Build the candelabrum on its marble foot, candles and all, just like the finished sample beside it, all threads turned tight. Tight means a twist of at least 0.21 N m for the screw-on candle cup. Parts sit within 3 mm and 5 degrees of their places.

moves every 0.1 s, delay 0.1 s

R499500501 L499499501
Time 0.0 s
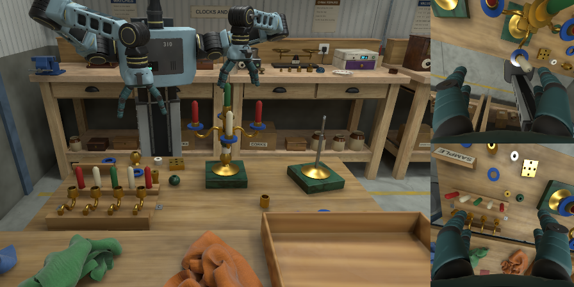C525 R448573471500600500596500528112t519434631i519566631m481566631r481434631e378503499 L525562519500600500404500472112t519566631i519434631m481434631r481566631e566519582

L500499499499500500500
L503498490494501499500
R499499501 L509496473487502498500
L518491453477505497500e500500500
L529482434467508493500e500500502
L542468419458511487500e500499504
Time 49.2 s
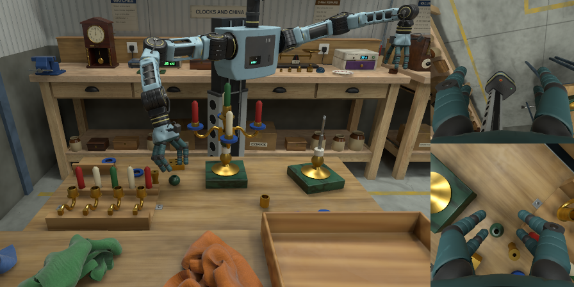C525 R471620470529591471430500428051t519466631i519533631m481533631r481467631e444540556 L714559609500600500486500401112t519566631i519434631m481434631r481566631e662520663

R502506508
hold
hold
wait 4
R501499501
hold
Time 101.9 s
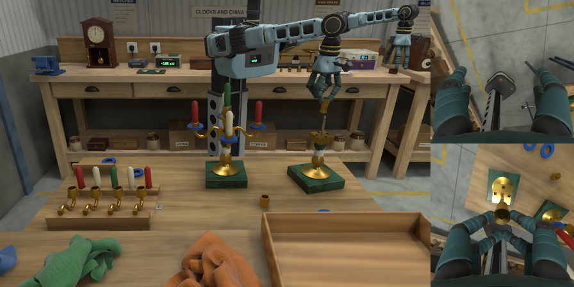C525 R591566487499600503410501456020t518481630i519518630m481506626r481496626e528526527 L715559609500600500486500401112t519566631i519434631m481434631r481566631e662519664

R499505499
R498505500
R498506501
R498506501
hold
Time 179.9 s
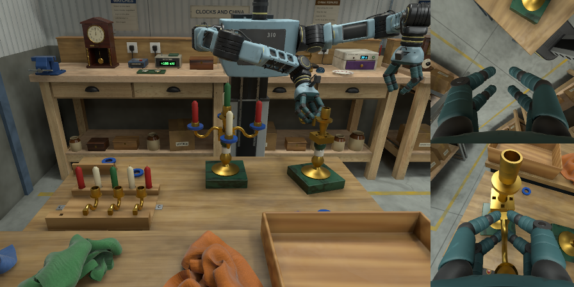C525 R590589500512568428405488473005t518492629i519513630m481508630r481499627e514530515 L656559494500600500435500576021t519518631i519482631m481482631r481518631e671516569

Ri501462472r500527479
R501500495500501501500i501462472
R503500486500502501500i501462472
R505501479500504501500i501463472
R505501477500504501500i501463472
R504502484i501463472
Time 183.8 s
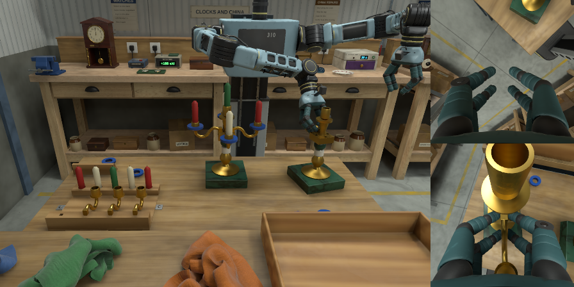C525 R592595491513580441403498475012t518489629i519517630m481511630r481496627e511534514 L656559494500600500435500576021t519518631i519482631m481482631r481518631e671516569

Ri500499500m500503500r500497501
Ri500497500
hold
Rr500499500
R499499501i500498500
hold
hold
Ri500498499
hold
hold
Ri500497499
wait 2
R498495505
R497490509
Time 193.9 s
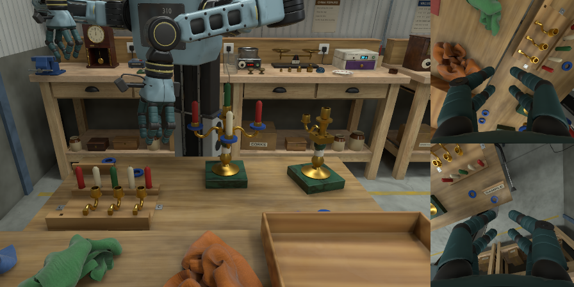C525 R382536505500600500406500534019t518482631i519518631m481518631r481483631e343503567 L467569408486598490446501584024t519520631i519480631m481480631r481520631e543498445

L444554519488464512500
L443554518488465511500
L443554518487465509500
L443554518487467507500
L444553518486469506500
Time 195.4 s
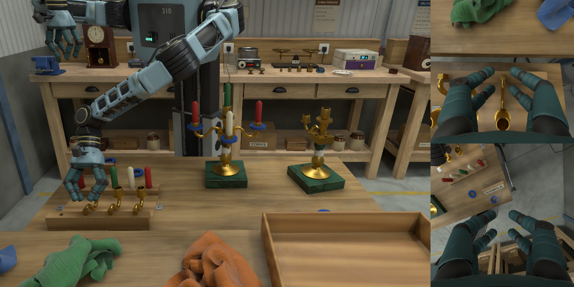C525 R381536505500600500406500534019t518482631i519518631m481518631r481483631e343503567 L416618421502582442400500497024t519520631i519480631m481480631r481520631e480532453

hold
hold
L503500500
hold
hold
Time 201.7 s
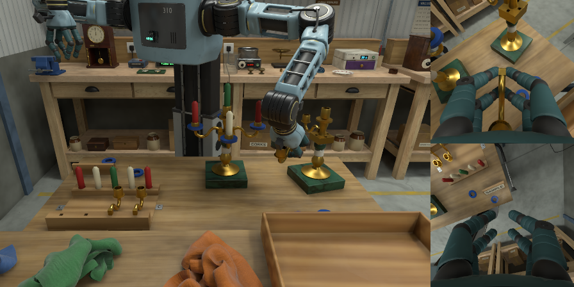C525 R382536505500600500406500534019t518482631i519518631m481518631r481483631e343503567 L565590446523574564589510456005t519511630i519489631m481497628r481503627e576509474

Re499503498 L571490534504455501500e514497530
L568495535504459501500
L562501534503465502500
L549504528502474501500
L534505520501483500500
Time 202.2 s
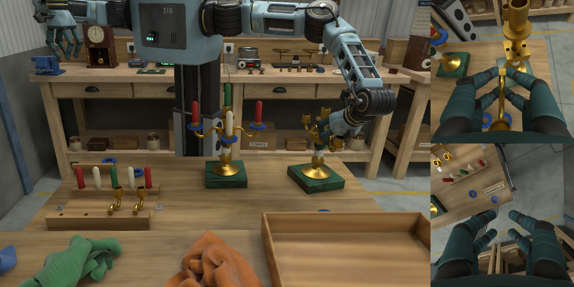C525 R382536505500600500406500534019t518482631i519518631m481518631r481483631e343504567 L591588459480569569598514514005t519511630i519489631m481497628r481503627e579509482

L519503511500491499500
hold
hold
hold
hold
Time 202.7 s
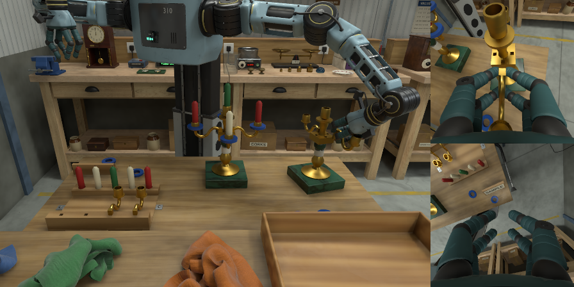C525 R382536505500600500406500534019t518482631i519518631m481518631r481483631e343504567 L600589464469569566594514530005t519511630i519489631m481497628r481503627e578510480

hold
hold
L498499502
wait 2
Lt500479489m500525482r500479485
hold
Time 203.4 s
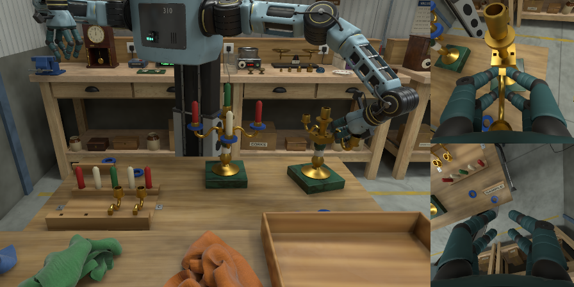C525 R382536505500600500406500534019t518482631i519518631m481518631r481483631e343504567 L600589464469569566595514529005t519511630i519489631m481497628r481503627e578510480

hold
L497500509501500500500
L494501517503499501500
L492502524504499501500
L492502524504499501500
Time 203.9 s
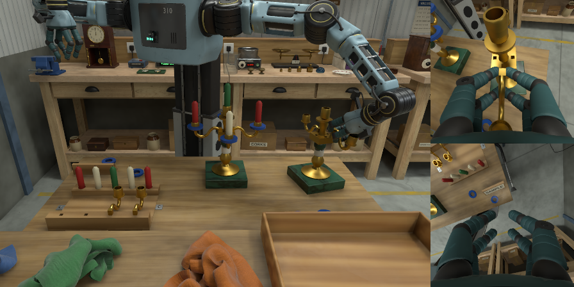C525 R382536505500600500406500534019t518482631i519518631m481518631r481483631e343504567 L598590468469567567594514530005t518511630i519489631m481496629r481503627e579509482

L495502517
L497503509
L499503503
L500503501e498499493
L501502500e498499492
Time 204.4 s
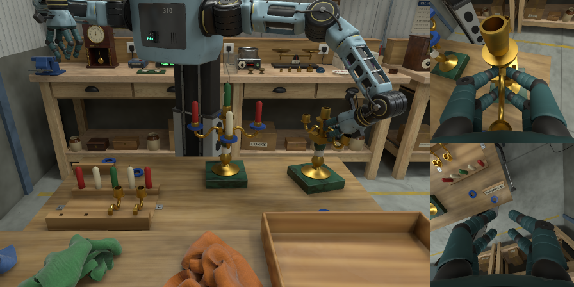C525 R382536505500600500406500534019t518482631i519518631m481518631r481483631e343503567 L597592473468565569594514531005t518511630i519489631m481496629r481503627e580508484

Le497499492
L502501500
L502501500
L501502501497500497500
L499500501495500494500
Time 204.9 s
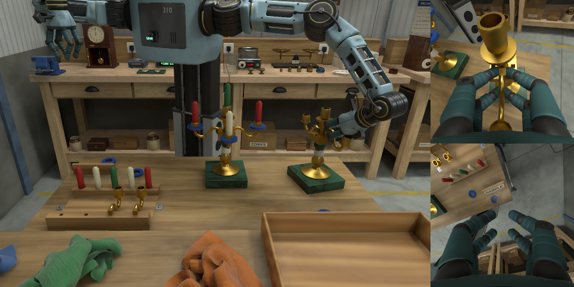C525 R382536505500600500406500534019t518482631i519518631m481518631r481483631e343503567 L597592472468565569594513531005t518511630i519489631m481496629r481503627e579508482

L498500502494501491500
L497499502493501491500
hold
L499499501497500497500
hold
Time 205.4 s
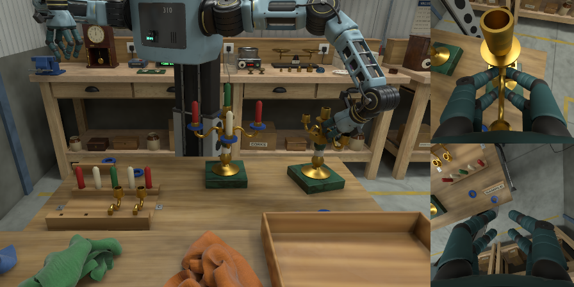C525 R382536505500600500406500534019t518482631i519518631m481518631r481483631e343503567 L597593473476573564595506530005t518511630i519489631m481496629r481503627e581504489

Li499534476m500527481r500478485
hold
hold
L499501502497500497500
L498503503495500495500
L498506503
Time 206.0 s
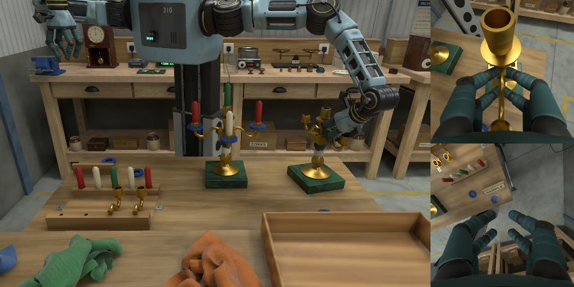C525 R382536505500600500406500534019t518482631i519518631m481518631r481483631e343503567 L597593473477574563595504530005t518511630i519489631m481495630r481504627e582503491

L498508502
L499507501499500499500
hold
hold
hold
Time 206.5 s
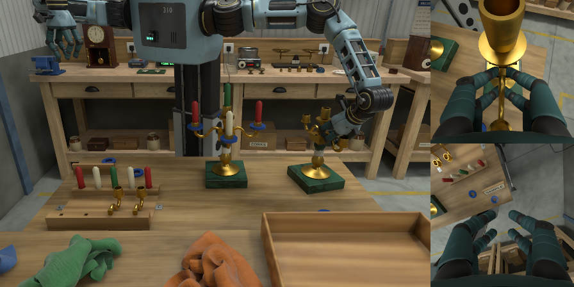C525 R382536505500600500406500534019t518482631i519518631m481518631r481483631e343503567 L596596473480577561595502530005t519511630i519489631m481495630r481504627e582503491

hold
L500500502500500500500t500484493i499527484m500521486r500482490
Lt500494498i500510496m500508496r500494497
Lt500501500i500499500m500498500r500501500
Lt500503500i500497500m500496501r500504501
Lt500505500i500495500m500495500r500505500
Lr500504500
hold
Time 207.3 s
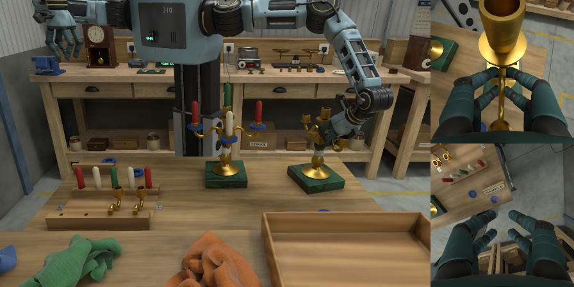C525 R382536505500600500406500534019t518482631i519518631m481518631r481483631e343503567 L596596473479576561595502530013t519514630i519486631m481491630r481508628e582503490

Lt500503500
Li500498500m500499500
hold
Li500498500
hold
hold
Lt500501501
hold
hold
Li500501500
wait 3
L501496498
L502491494
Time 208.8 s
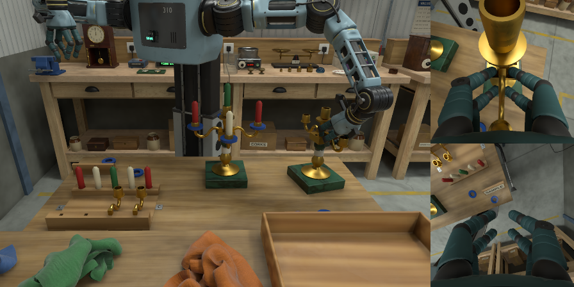C525 R382536505500600500406500534019t518482631i519518631m481518631r481483631e343503567 L596596473480576561595502530018t519517630i519483630m481489630r481510628e582503490

L503485489t500499500m500495500r500502501
L504480485t500499500i500499500m500495501r500505502
L504470477500501500500m500495501
L502461469500503500500r500504501
L492456462500507500500t500501500r500503501
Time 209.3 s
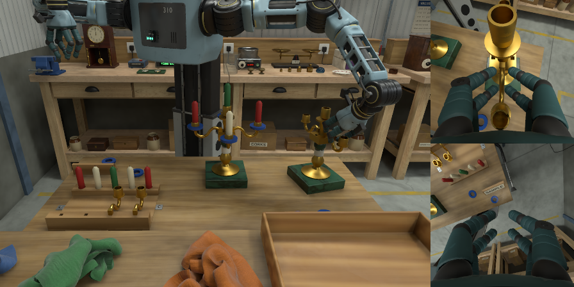C525 R382536505500600500406500534019t518482631i519518631m481518631r481483631e343503567 L598587466480577561596502529018t519517631i519483631m481484631r481514629e581502489

L480457460499513500500r500503501
L463467462499520500500e497500491
L448478468499526500500t500503500i500497500m500497500r500504501e497503490
L434492474499532500500e496506487
L425502480499536500500e494510481
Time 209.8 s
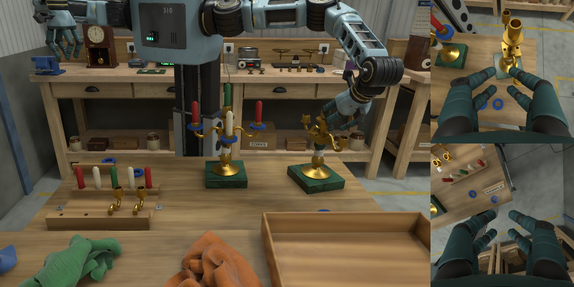C525 R382536505500600500406500534019t518482631i519518631m481518631r481483631e343504567 L586573449497578563600502503022t519519631i519481631m481481631r481518630e580502485

L421511484498539500500
L420518487498541500500
L420523489498542501500
L421526489499544502500r500501500
L423528488499546502500
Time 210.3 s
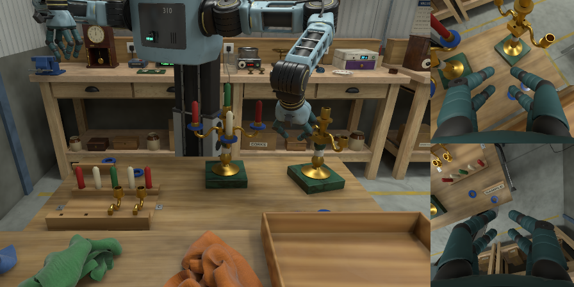C525 R382536505500600500406500534019t518482631i519518631m481518631r481483631e343504567 L556578442530578554587500451025t519520631i519480631m481480631r481519631e575507474

L425529486499548502500
L426530483499551502500
L428531480499554502500
L430531479499557502500e447526467
L431530479499558502500
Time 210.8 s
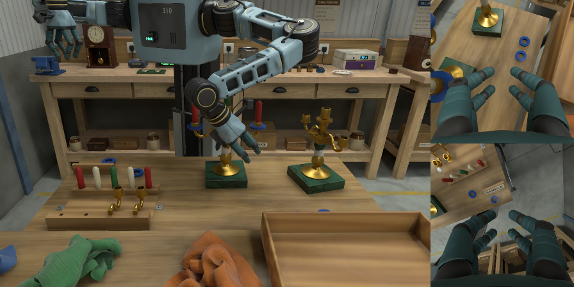C525 R382536505500600500406500534019t518482631i519518631m481518631r481483631e343504567 L524591434558579519530501405025t519520631i519480631m481480631r481520631e557521454

L432529480499558502500
L431529481499558502500
L430529484500558502500
L429528488500557502500
L428526493500555502500
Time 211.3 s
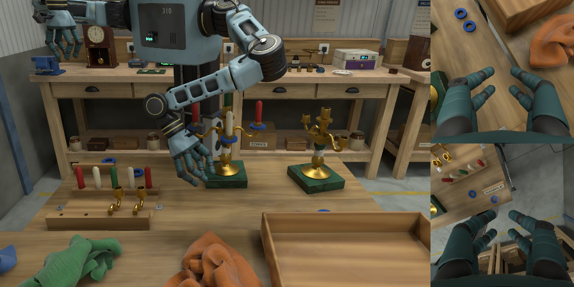C525 R382536505500600500406500534019t518482631i519518631m481518631r481483631e343504567 L493604423550581469447501415025t519520631i519480631m481480631r481520631e535529445

L428525497500552502500
L430522501500548502500e465505497
L434520504500542501500
L447515505500533501500
L462511505501523501500
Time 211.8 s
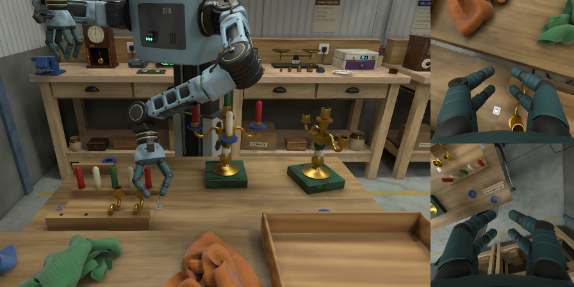C525 R381536505500600500406500534019t518482631i519518631m481518631r481483631e343504567 L461615421515581444403501475025t519520631i519480631m481480631r481520631e519533443

L480506503501513501500
hold
L499500501500502501500
hold
hold
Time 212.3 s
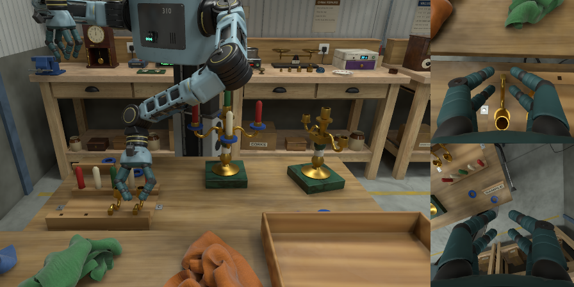C525 R381536505500600500406500534019t518482631i519518631m481518631r481483631e343504567 L450618422502582443400500496025t519520631i519480631m481480631r481520631e514534443

hold
hold
L502500500
L503500499
hold
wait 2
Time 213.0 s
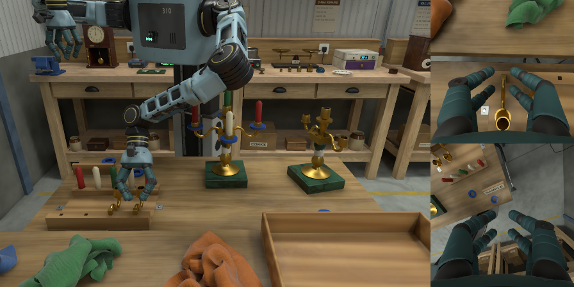C525 R381536505500600500406500534019t518482631i519518631m481518631r481483631e343504567 L450618422502582443400500496025t519520631i519480631m481480631r481520631e514534443

L500507503
L498515505500501500500
L498523505
L499526503
L501524502
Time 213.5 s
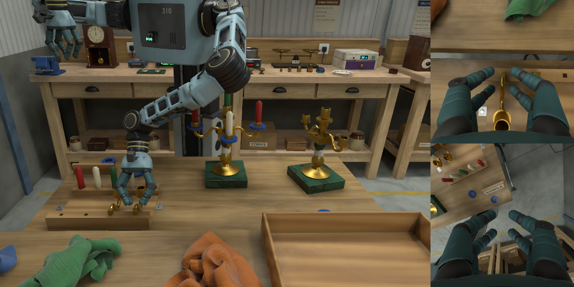C525 R381536505500600500406500534019t518482631i519518631m481518631r481483631e343504567 L450625423502582443400500497025t519520631i519480631m481480631r481520631e512538445

L501518501
L501510501
hold
hold
Lt500496500i500504500m500505500r500496500
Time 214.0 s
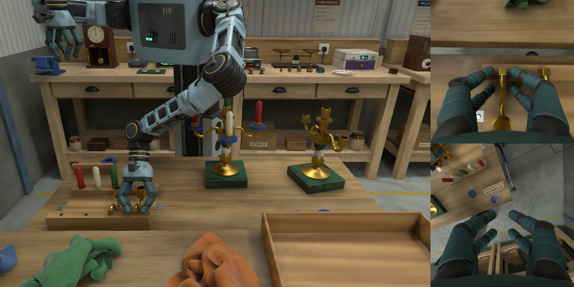C525 R381536505500600500406500534019t518482631i519518631m481518631r481483631e343504567 L450630423502582443400500497025t519520631i519480631m481480631r481520631e511540446

hold
Lm500505500r500496500
Lt500496500i500504500m500505500r500496500
Lt500496500m500505500r500496500
Li500504500m500505500r500496500
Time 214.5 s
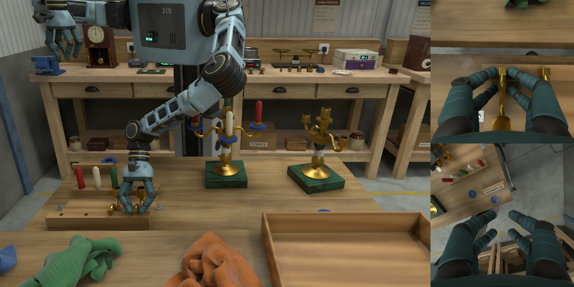C525 R381536505500600500406500534019t518482631i519518631m481518631r481483631e343504567 L450630423502582443400500497015t519515631i519484631m481486631r481515631e511540446

Lt500496500i500504500m500504500r500496500
Lt500496500r500496500
Lt500501500i500499500m500501500r500499500
Lt500490495i500516493m500516492r500485493
Lt500480489i500531482m500530481r500471482
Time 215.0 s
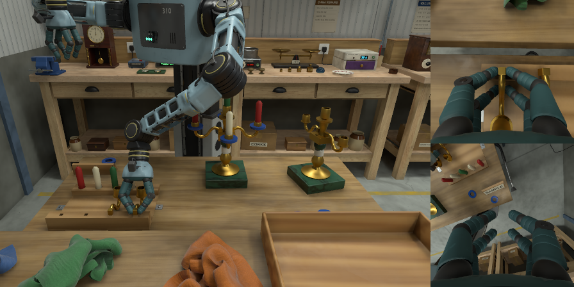C525 R381536505500600500406500534019t518482631i519518631m481518631r481483631e343504567 L450630423502582443400500497009t519512630i519487630m481492630r481509630e511540446

Lt500475485i500537474m500535473r500466475
Lt500475485i500537473m500532475
Lt500475485m500529478r500472479
Lt500474484i500538471m500528478r500473479
hold
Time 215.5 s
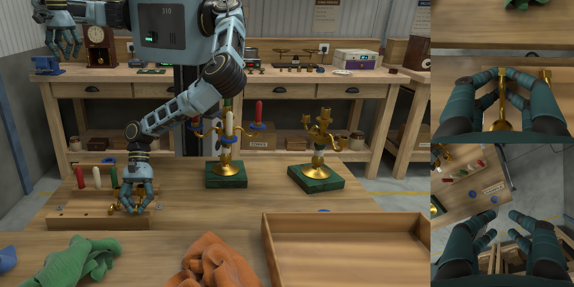C525 R381536505500600500406500534019t518482631i519518631m481518631r481483631e343504567 L450630422502582442400500497005t518511629i519489630m481499627r481502627e511540446

hold
L501492504
L501485504
L500477504
L501472504
L504464504500499500500
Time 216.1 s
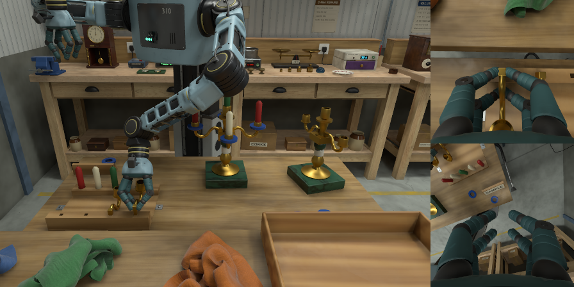C525 R381536505500600500406500534019t518482631i519518631m481518631r481483631e343504567 L450625422502582442400500497005t518510629i519489630m481499627r481502627e512538445

L509457501500496500500m500532473r500471477
L521455499500490499500
L535455498499484499500
L551462498499477498500e531481496
L563469499499471498500e535485500
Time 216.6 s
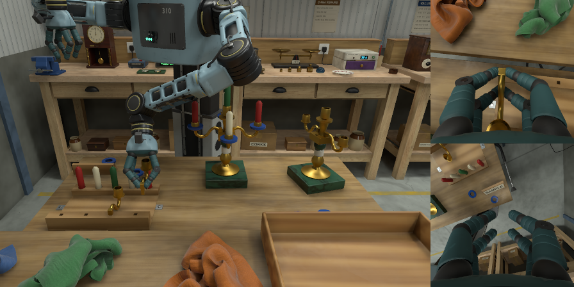C525 R381536505501600500406500534019t518482631i519518631m481518631r481483631e343504567 L460606423511581443402500481005t518510629i519489630m481494630r481502627e523529442

L571479500499466498500e537490504
L574486502498464497500e538493507
L576492503498463496500t501475485m500536470e537494509
L576495505499463496500e537495512
L576496507499463496500e537493514
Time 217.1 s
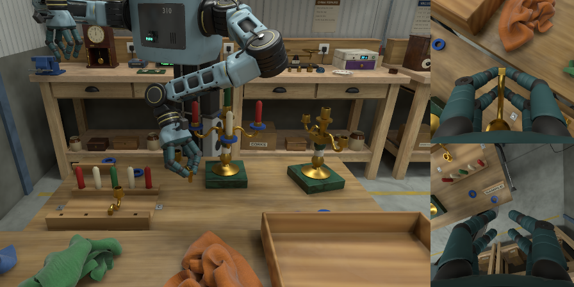C525 R382536505501600500406500534019t518482631i519518631m481518631r481483631e343504567 L489600424538580453421502439005t519510629i519489630m481494630r481503627e537526444

L576496510500462495500
L575495514500462495500
L574493519501462494500
L570489525501463494500
L567485532502464494500
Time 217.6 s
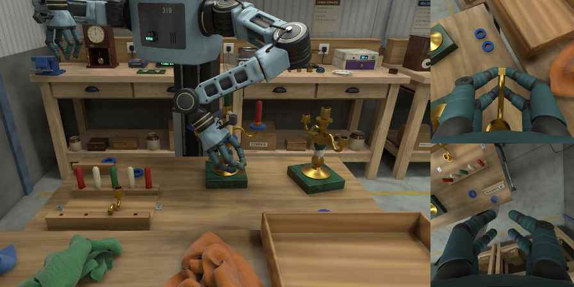C525 R382536505500600500406500534019t518482631i519518631m481518631r481483631e343503567 L525598431563576485470506405005t519510629i519489630m481494630r481503627e557521454

L562481538502466494500
L559479545503469494500
L555480549503473494500
L553482553504478495500
L553486555504483495500
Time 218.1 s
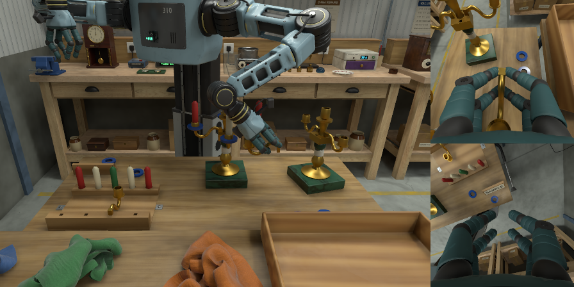C525 R382536505500600500406500534019t518482631i519518631m481518631r481483631e343503567 L548590449568571515511510401005t519510629i519489630m481494630r481503627e570514465

L553491555504487496500e526475548
L552497553503490496500e521477548
L548502548503493497500
L539504538
L529504526502498499500
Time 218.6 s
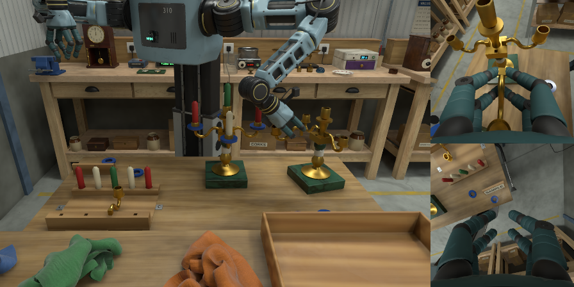C525 R382536505500600500406500534019t518482631i519518631m481518631r481483631e343504567 L570588471568567530528514405005t519510629i519489630m481494630r481503627e580503486

L516502514i500538469r500471476
L507501506
hold
Lt500475485
Li500539469r500470476
hold
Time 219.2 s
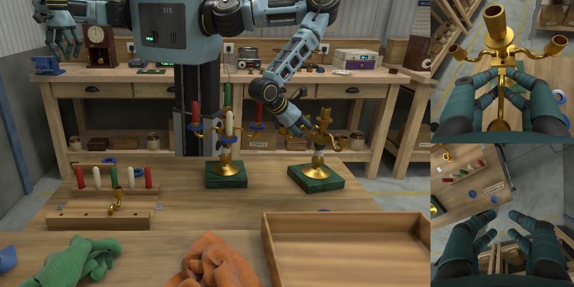C525 R382536505500600500406500534019t518482631i519518631m481518631r481483631e343504567 L576590476569566531529515405005t519510629i519489630m481494630r481503627e581499491

hold
L499499502
hold
L499499502
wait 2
L508500504500499500500
L517501506500497500500
L524501508499496500500
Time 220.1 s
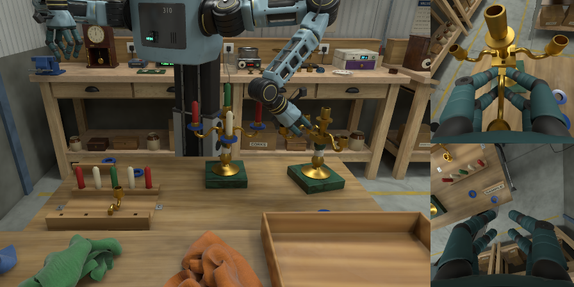C525 R382536505500600500406500534019t518482631i519518631m481518631r481483631e343504567 L576590476569566532529515406005t519510629i519489630m481494630r481503627e581499491

L524501508499496501500
L517502506
L508503504
L501504502
L499503501
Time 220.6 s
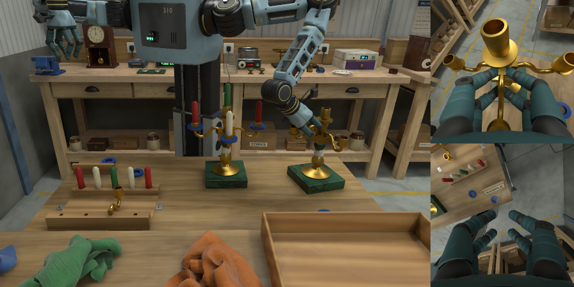C525 R382536505500600500406500534019t518482631i519518631m481518631r481483631e343504567 L585591479567566534534514407005t519510629i519489630m481494630r481503627e582496495

L499502500
L499501499500500500500
L498501499
hold
L500501500497500503500
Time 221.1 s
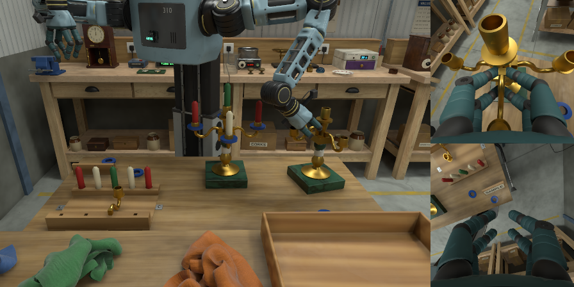C525 R382536505500600500406500534019t518482631i519518631m481518631r481483631e343504567 L584592479567566535534514407005t519510629i519489630m481494630r481503627e582497494

L501500502494500505500
L501499503491501506500
L501500504491501506500t500476486i500539468
hold
L500500502497500503500
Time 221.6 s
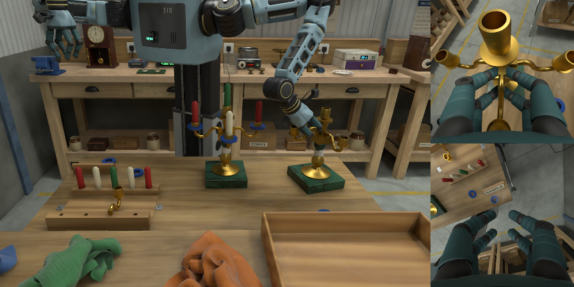C525 R382536505500600500406500534019t518482631i519518631m481518631r481483631e343504567 L584593479563572528533509406005t519510629i519489630m481494630r481503627e582493499

L500499501
hold
hold
L500501502497500502500e500500508
L501503503495500504500
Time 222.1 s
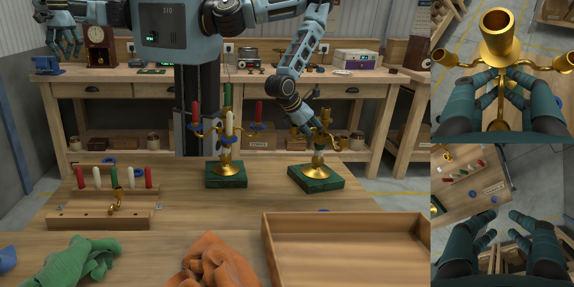C525 R382536505500600500406500534019t518482631i519518631m481518631r481483631e343504567 L585593479561575526532507406005t518510629i519489630m481494630r481503627e582492502

L501506503495500504500
L501508502
L500507502
hold
hold
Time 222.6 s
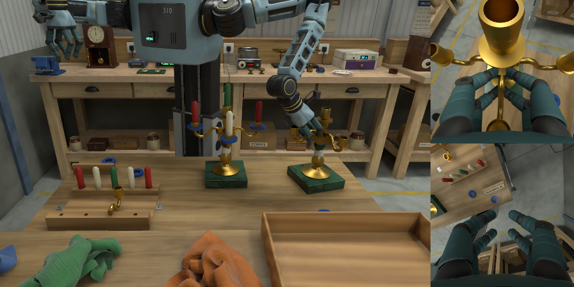C525 R382536505500600500406500534019t518482631i519518631m481518631r481483631e343504567 L585595479558578523532503405005t518510629i519489630m481494630r481503627e582492503

hold
hold
L500500501500500500500t500487494i500523487m500521487r500483489
Lt500499500i500499500m500499500r500499500
Lt500502500i500498500m500498500r500502500
Lt500504500i500496500m500496500r500504500
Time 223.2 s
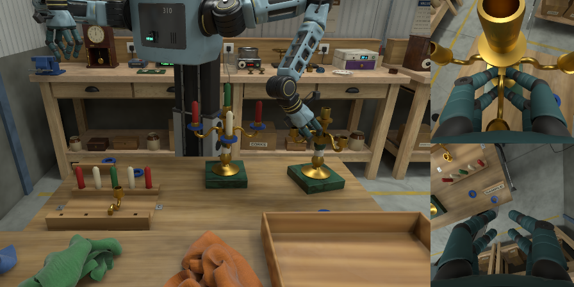C525 R382536505500600500406500534019t518482631i519518631m481518631r481483631e343504567 L585596479559578523532503405008t518511629i519487630m481493630r481504628e582492503

Lt500504500r500504500
hold
L501500501i500500499m500499500
Lt500502500i500501500
hold
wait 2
